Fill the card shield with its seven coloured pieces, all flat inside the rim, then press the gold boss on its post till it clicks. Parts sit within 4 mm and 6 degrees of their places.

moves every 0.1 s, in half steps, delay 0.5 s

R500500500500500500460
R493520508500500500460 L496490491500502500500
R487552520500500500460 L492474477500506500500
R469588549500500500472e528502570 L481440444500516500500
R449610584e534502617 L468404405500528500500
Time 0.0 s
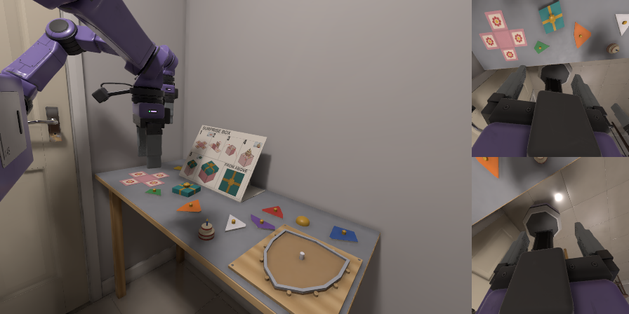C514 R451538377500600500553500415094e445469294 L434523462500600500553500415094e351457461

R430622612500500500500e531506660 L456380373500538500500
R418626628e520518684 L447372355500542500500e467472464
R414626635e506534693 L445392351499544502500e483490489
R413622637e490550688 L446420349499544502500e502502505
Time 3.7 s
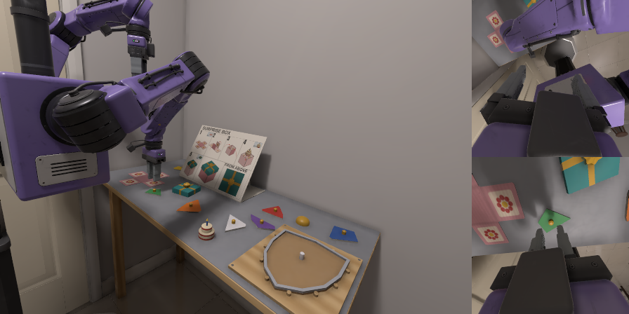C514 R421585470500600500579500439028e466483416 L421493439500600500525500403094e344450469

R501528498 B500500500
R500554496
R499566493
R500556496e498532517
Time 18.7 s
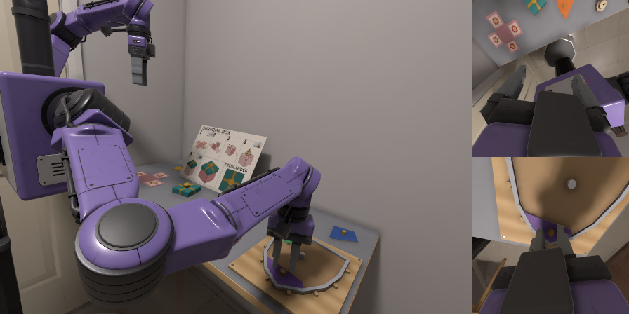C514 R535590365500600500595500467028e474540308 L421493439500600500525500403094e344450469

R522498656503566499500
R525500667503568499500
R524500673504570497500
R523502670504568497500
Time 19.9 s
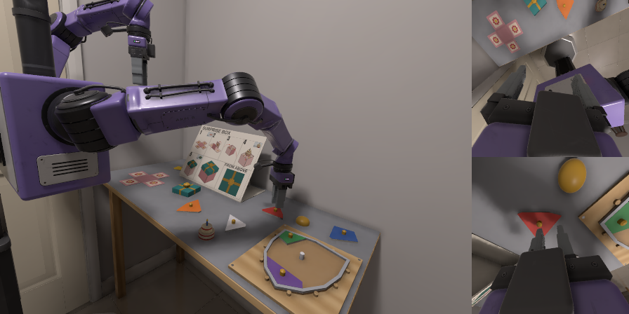C514 R546590440500600499514499401028e500500379 L421493440500600500525500403094e344450469

hold
hold
hold
hold
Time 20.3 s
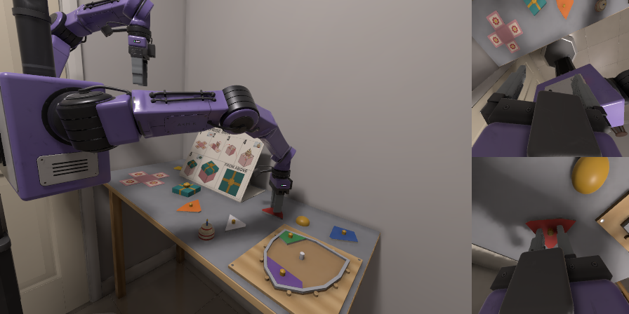C514 R546597443500600500511500401028e500505384 L422493439500600500525500403094e344450469

hold
hold
hold
R500500500500500500472
hold
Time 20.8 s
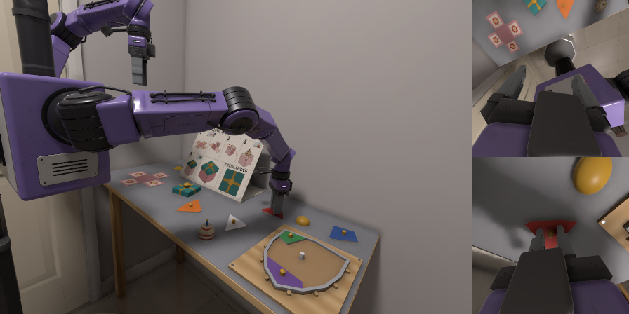C514 R546598443500600500511500401028e500505384 L421493440500600500525500403094e344450469

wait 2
R500490500
R499474497500496500500
R498452483500480500500
R496436461500452500500e510462437
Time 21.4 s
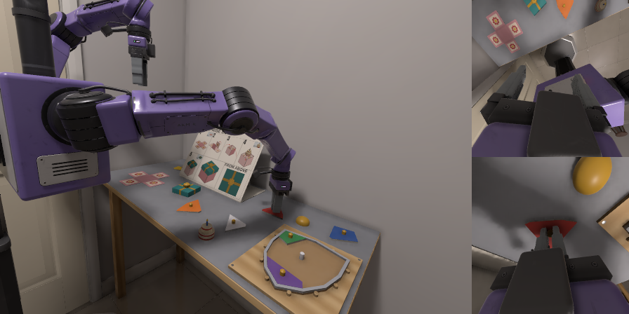C514 R546598443500600500511500401011e500505384 L421493440500600500525500403094e344450469

R492440436500420500500e514466412
R488458418499396502500e512478395
R486480408499384502500e510498389
R486494405497378501500e505514387
R487500404498376499500e500522388
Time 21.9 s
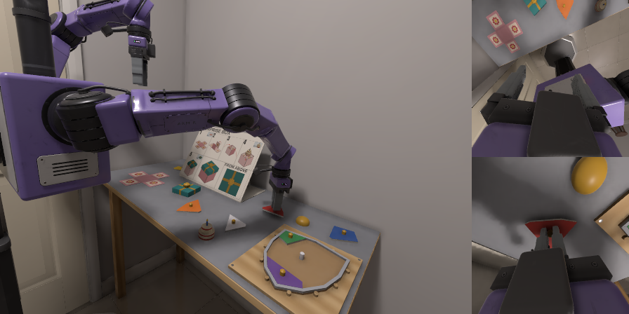C514 R546593442500600500517500401011e500501379 L422493440500600500525500403094e344450469

R487500404500376500500e493528389
R487500404500376500500e486534392
R487500404499376502500e480542395
R487502404497376501500
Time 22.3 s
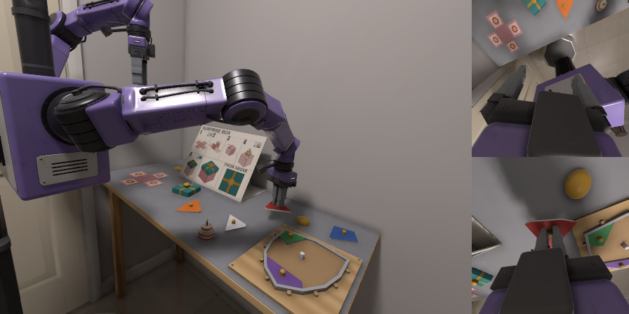C514 R544586428500600500570500429011e502499360 L421493439500600500525500403094e344450469

R487500404498376499500
R486500405498378499500
R486500410500382500500
R489504421499398502500
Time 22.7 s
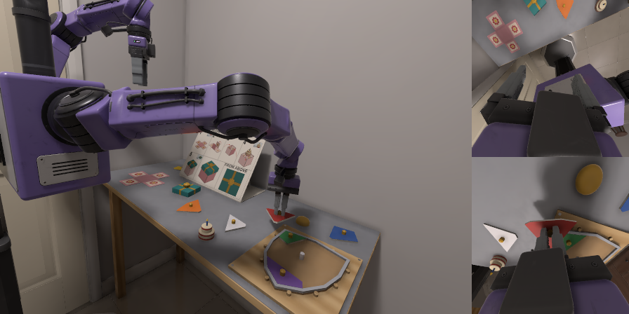C514 R542586411500600501600500496011e500505340 L421493440500600500525500403094e344450469

R492512439499420502500
R494516460498448499500
R498520478498472499500
R498516492
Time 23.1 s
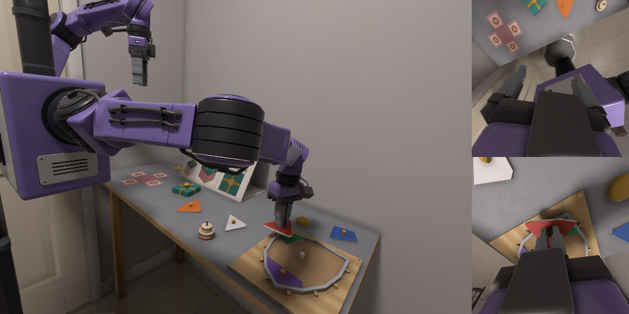C514 R540586394500600500576499565011e494515323 L422493440500600500525500403094e344450469

R499510497
hold
hold
hold
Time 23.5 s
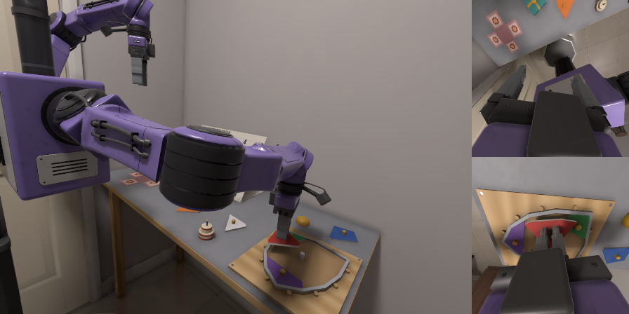C514 R538588384500600500540500592011e489521317 L422493439500600500525500403094e344450469

hold
hold
hold
R499508502500498500500
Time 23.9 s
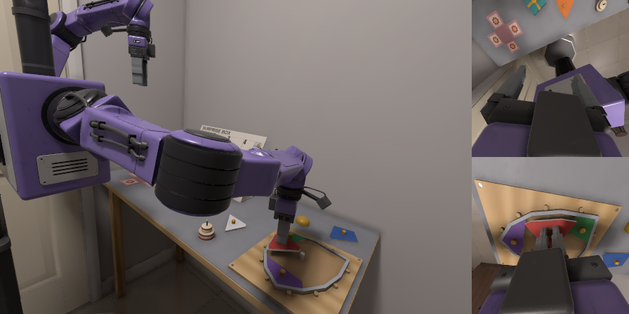C514 R538590383500600500537500593011e489521317 L421493440500600500525500403094e344450469

R497516501
R497520501
R498520499
R500516500
R500512500
R499508502
R496506503
hold
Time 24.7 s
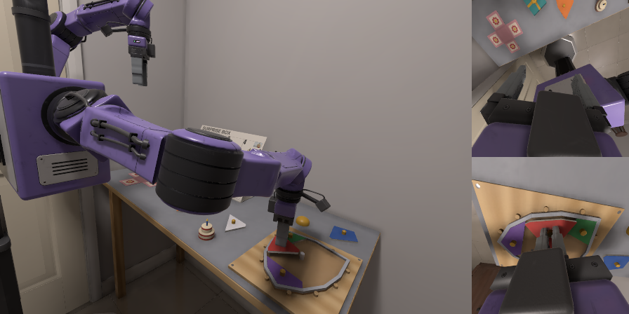C514 R538592384500600500536500593011e489521317 L422493440500600500525500403094e344450469

R499504502
hold
hold
hold
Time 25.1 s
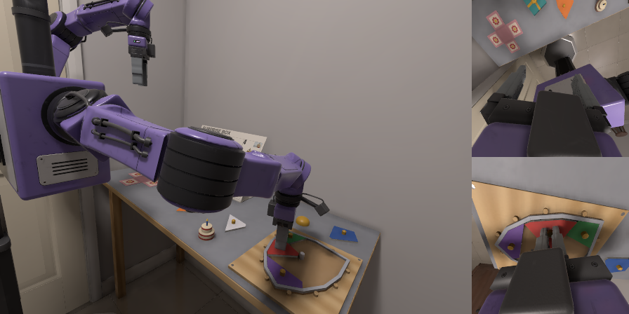C514 R538594384500600500537500593011e490520318 L422493440500600500525500403094e344450469

hold
hold
R500500500500500500517
hold
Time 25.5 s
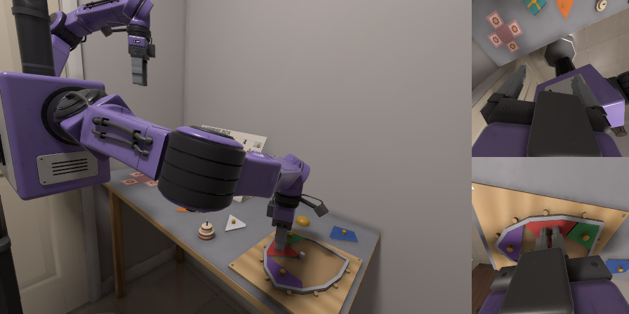C514 R538595384500600500537500593011e490520318 L421493440500600500525500403094e344450469

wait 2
R497490501500502500500
R494476506500506500500
R479464522500524500500
R452462549500552500500
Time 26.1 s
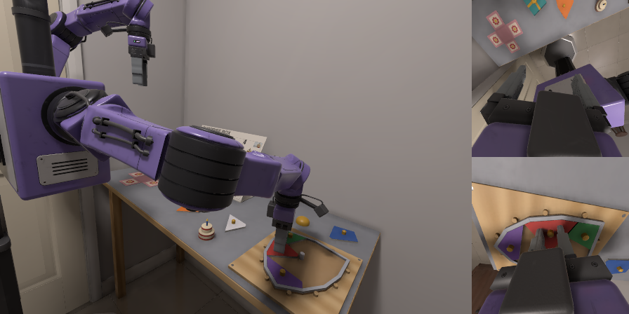C514 R538595384500600500536500593028e490520318 L422493440500600500525500403094e344450469

R425470578500582500500
R405484598500602500500
R396494607500614500500
R393500608500616500500
R403504597502606501500
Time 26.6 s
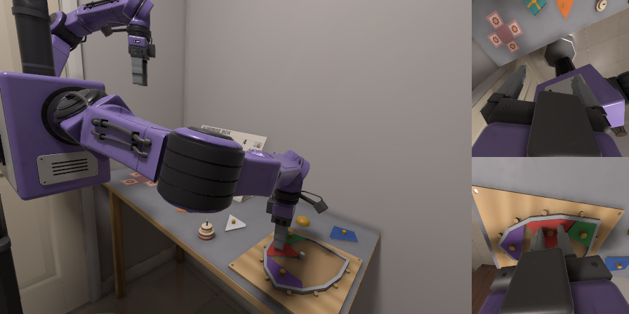C514 R536591386500600500544500590028e490520318 L422493439500600500525500403094e344450469

R420514579501588503500
R442528555501562503500
R467544532502536501500
R485548515502516501500
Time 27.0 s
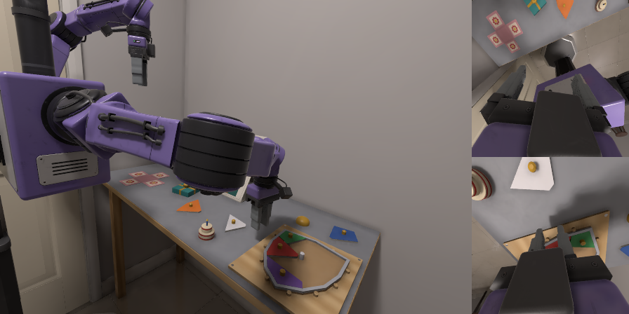C514 R520588403501600500587500549028e496512327 L421493440500600500525500403094e344450469

R497538505
R499524502
R500512500
hold
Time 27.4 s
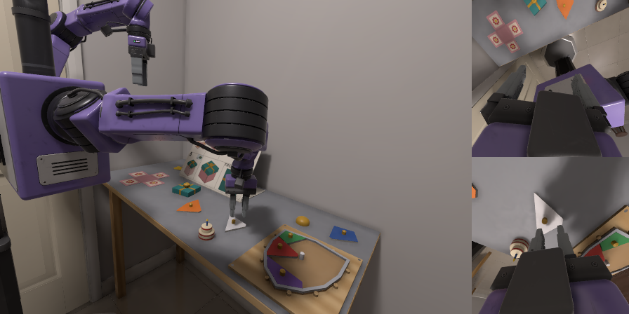C514 R507591416500600499600500502028e500505339 L421493440500600500525500403094e344450469

hold
hold
hold
R500500500
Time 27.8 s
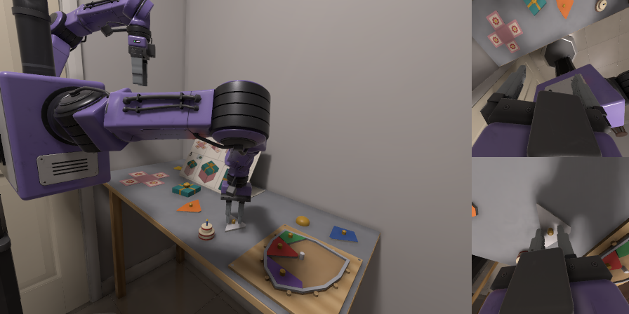C514 R505597417500600500600500497028e501505342 L422493439500600500525500403094e344450469

hold
hold
hold
R500500500500500500472
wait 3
R501490498
R503472495500498500500e494504481
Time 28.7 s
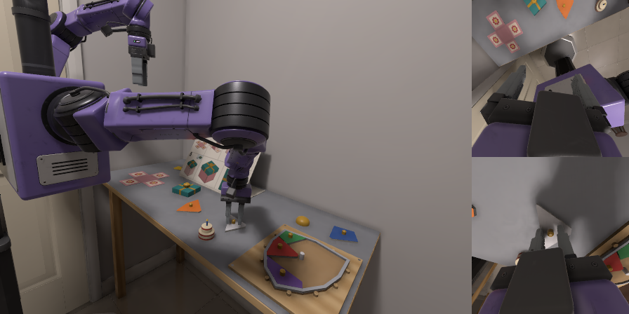C514 R505598417500600500600500498028e501505342 L421493440500600500525500403094e344450469

R518450476500488500500e486516451
R540436444500472500500
R563442409500456500500
R581464385500444500500
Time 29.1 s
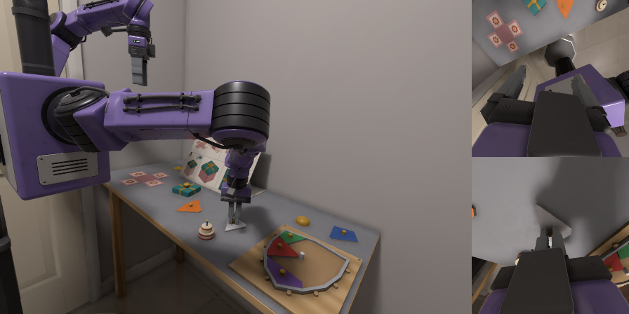C514 R506597417500600500600500498011e501505342 L421493440500600500525500403094e344450469

R589486371498436499500
R595498365498434499500
R595502365496434498500
R593502368498436499500
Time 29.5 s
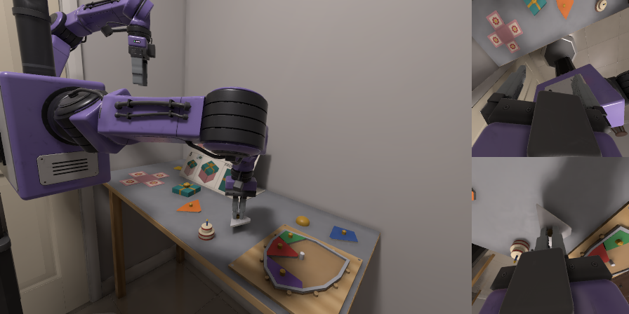C514 R511588409500600501599500511011e497511329 L421493440500600500525500403094e344450469

R580504384498442499500
R563508407498454499500
R541514438498470499500
R523520467498484499500
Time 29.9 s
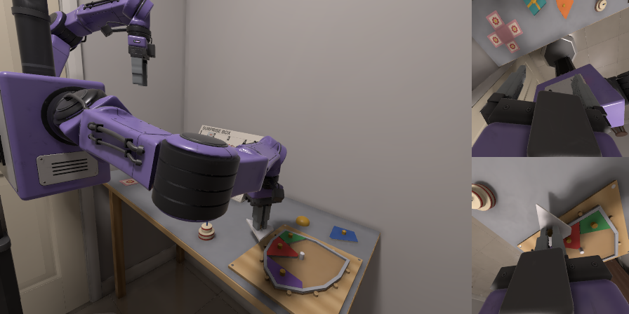C514 R527586387500600501588500547011e486525314 L422493440500600500525500403094e344450469

R509518487
hold
hold
hold
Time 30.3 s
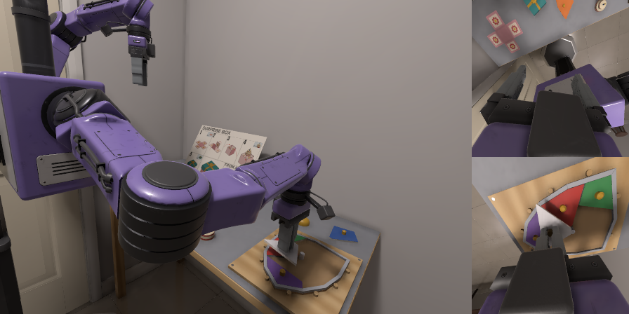C514 R539587369499600501571500571011e480531310 L422493439500600500525500403094e344450469

hold
hold
hold
hold
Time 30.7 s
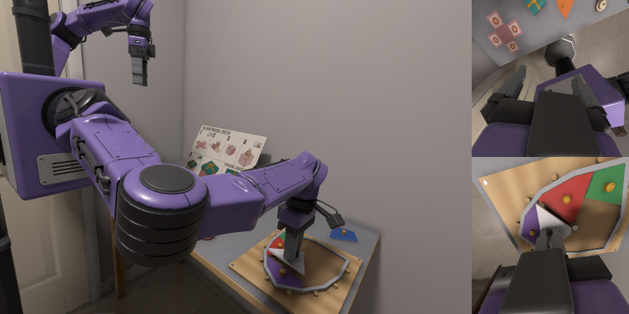C514 R540589368500600500569500573011e480532310 L422493440500600500525500403094e344450469

R499508502
R498516504
R500520504
R499520502
R500516500
R498512499
R497508501
R496506503
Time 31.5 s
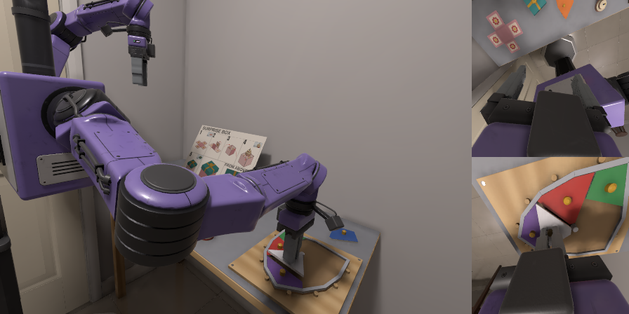C514 R540592368500600500569500573011e480531310 L421493440500600500525500403094e344450469

hold
R497504501
hold
hold
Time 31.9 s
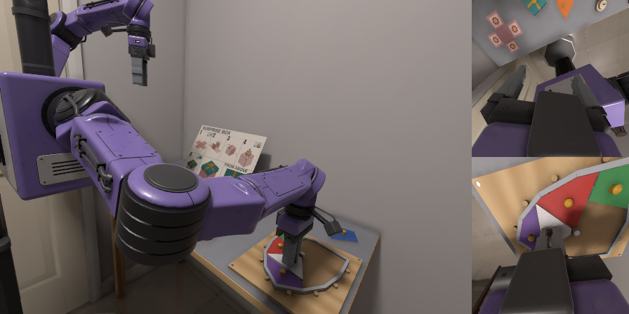C514 R540594368500600500569500573011e480532310 L421493439500600500525500403094e344450469

hold
hold
hold
R500502500500500500517
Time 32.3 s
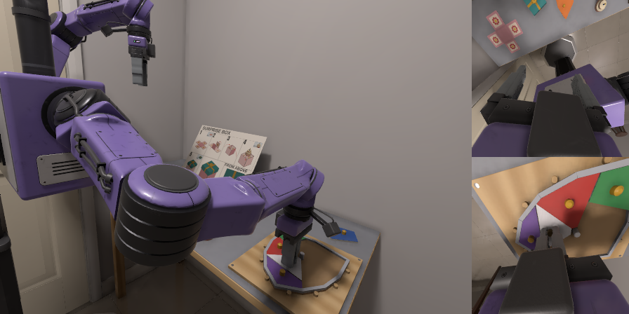C514 R540595369500600500569500573011e480532310 L422493440500600500525500403094e344450469

hold
R500500500
hold
R496490503e498504499
R493474505500498500500e498504499
R476448523500494500500e500500500
R449422552500486500500e503490499
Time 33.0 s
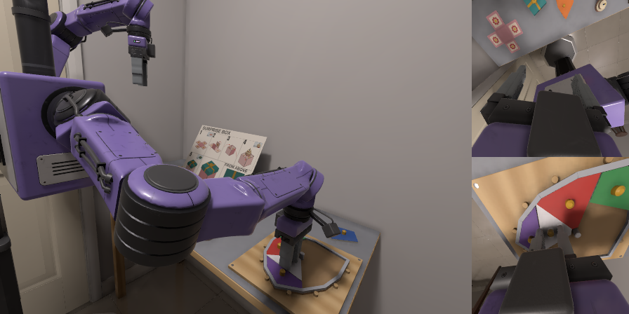C514 R540595369500600500569500573028e480532310 L421493440500600500525500403094e344450469

R420418579500478500500e512482507
R400438600500472500500
R389466608499470502500
R384486612499470502500
R384496612499470502500
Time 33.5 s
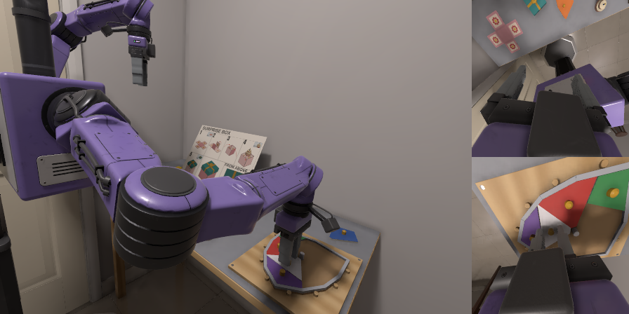C514 R537589371500600500567500574028e480532309 L422493439500600500525500403094e344450469

R383500614500468500500
R383500614502468501500
R381500613501468503500
R381502613501470503500
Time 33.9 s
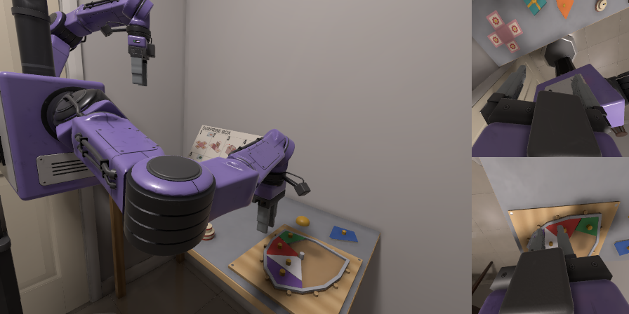C514 R521579387501600500555500584028e485526313 L421493440500600500525500403094e344450469

R383502614501470503500
R383506614502470501500e527422659
R384514612502468501500e514444663
R392534601504472502500
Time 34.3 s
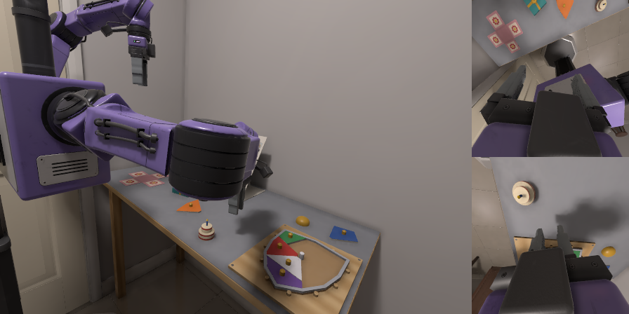C514 R501579407501600499538500593028e496511327 L421493439500600500525500403094e344450469

R410562585503476504500
R435580560503484504500
R462584536502490501500
R483568518e499532543
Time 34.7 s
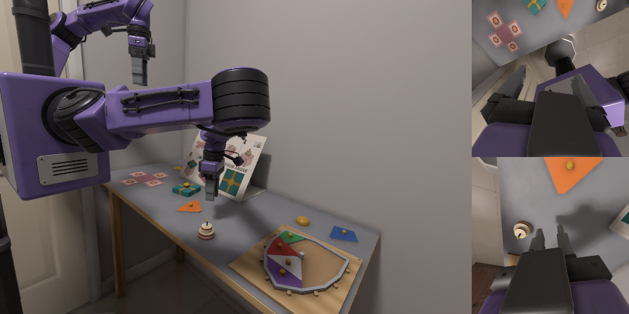C514 R481579426501600499521501598028e501496354 L422493440500600500525500403094e344450469

R494544506
R498524504
hold
R500506500502500501500
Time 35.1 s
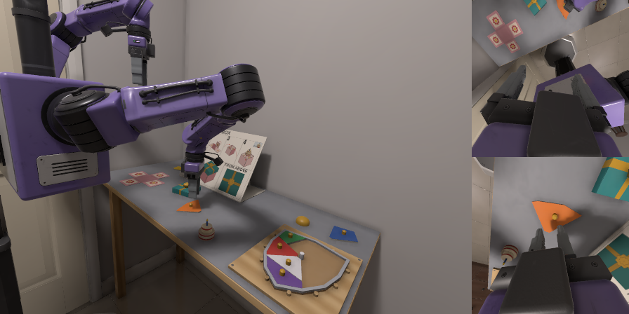C514 R466590440500600499507501600028e500497376 L421493440500600500525500403094e344450469

R500502500
hold
hold
hold
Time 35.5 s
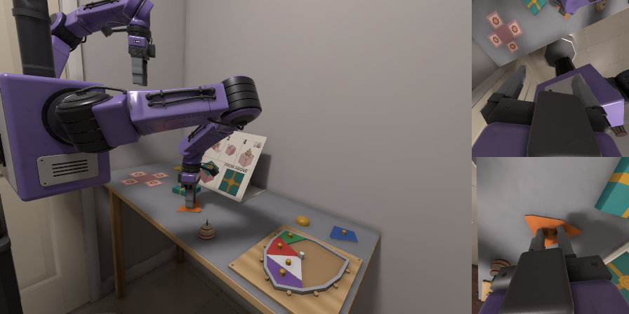C514 R465597441500600499506501600028e500500379 L422493439500600500525500403094e344451469

hold
hold
hold
R500500500500500500472
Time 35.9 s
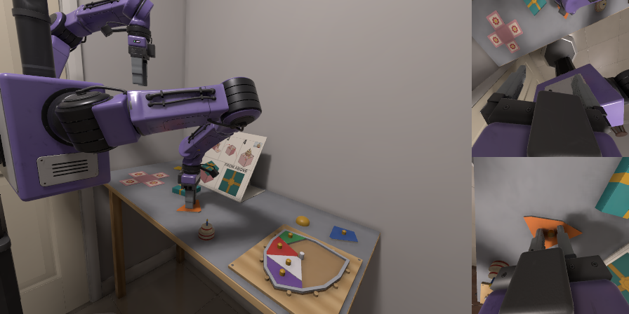C514 R465598441500600500506500600028e500500378 L421493440500600500525500403094e344451469

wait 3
R501490498
R505470496500504500500
R522438480500526500500
R551400457500558500500e504458406
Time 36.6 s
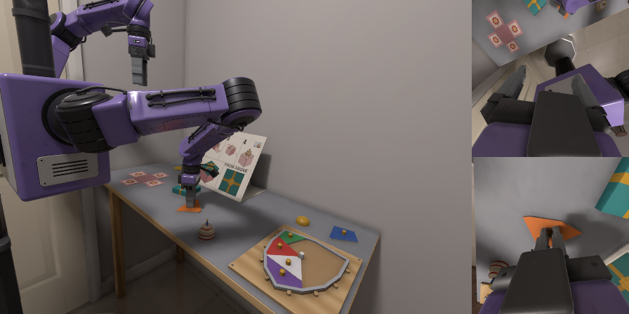C514 R465598441500600500506500600012e500500378 L421493440500600500525500403094e344451469

R579386431500592500500e501460361
R596398411499614502500e494480340
R607430401497626501500e487508345
R610464399497632501500e481538355
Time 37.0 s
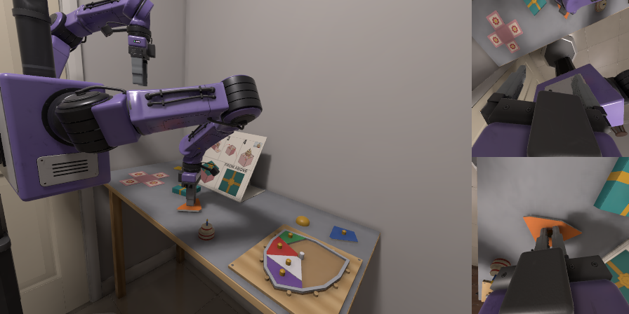C514 R466593440500600500510500599012e500498375 L422493440500600500525500403094e344451469

R612486400497634501500e476566366
R612498400497634501500e470592376
R612500400497634501500e464618391
R612502400497634501500
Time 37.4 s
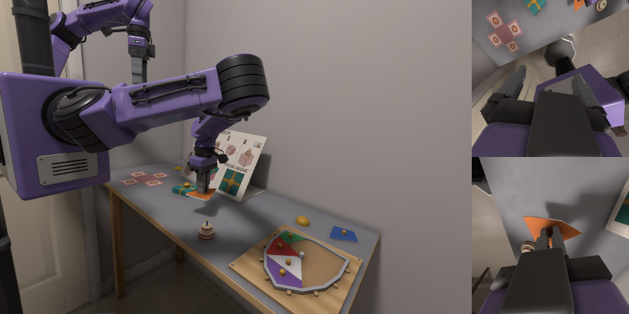C514 R482576427500600501566499575012e500494349 L421493439500600500525500403094e344450469

R612504400496634500500
R612504400496634498500
R613504398496634498500
R614502396498634499500
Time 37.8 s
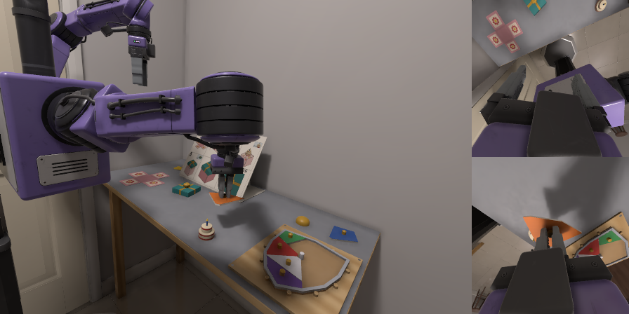C514 R501574410499600501600500505012e495508326 L421493440500600500525500403094e344450469

R616502397498634499500e478524481
R616502397497634501500e488510489
R613516398497632501500
R609540400498630499500
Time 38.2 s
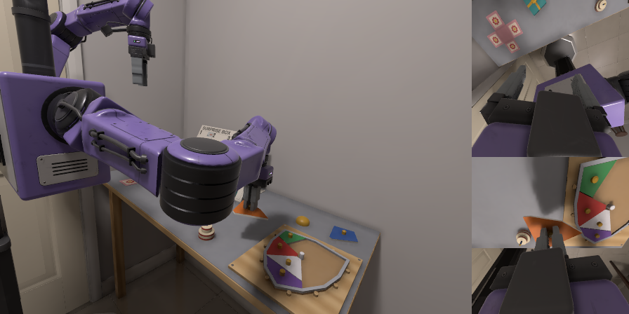C514 R521574393500600501574501432012e487527316 L422493440500600500525500403094e344450469

R595564413498614499500
R577576430497590496500
R551568453497560496500
R528548474499532497500
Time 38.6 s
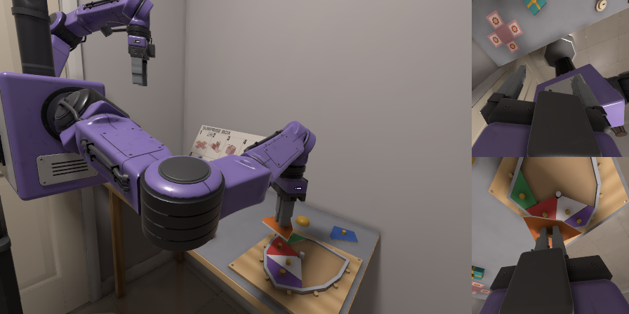C514 R540575376499600501503501400012e485530314 L421493439500600500525500403094e344450469

R513526489e503504504
hold
R501504498
hold
